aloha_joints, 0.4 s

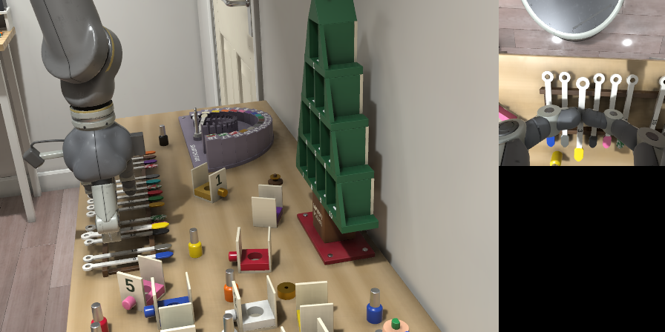R joints 15 36 -14 132 33 17 -124, 396 -175 41, 1 1 -100, 53 85 1, 1, tips 0 -14 158, 30 123 159, 0 10 161, -30 120 161. Torso joints 816. Camera -6 -944 513, 61 68 -41, 72 -69 -6
[0.260, 0.637, -0.244, 2.307, 0.569, 0.305, -2.171, 0.01, 0.000, -0.014, 0.158, 0.030, 0.123, 0.159, 0.000, 0.010, 0.161, -0.030, 0.120, 0.161, 0.816]

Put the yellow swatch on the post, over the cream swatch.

[0.011, 0.529, -0.413, 2.265, 0.397, 0.501, -2.102, 0.00, 0.000, -0.011, 0.157, 0.030, 0.115, 0.165, 0.000, 0.006, 0.158, -0.030, 0.114, 0.166, 0.817]
